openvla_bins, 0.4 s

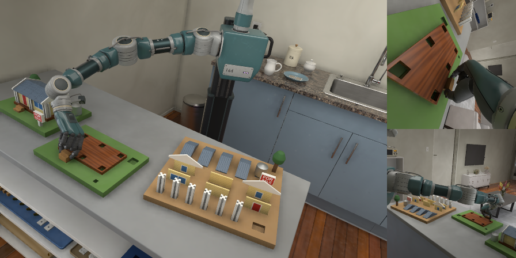R -433 80 947, -35 93 14, 86 38 -34, 19, tips 15 24 124, 15 72 125, 6 44 71, -10 40 63, -22 40 57. Base. Camera 1538, 15 -84 -53

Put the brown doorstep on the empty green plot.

128 128 128 128 128 128 11 128 128 128 128 128 128 128 128 128 128 128 128 128 128 128 128 128 128
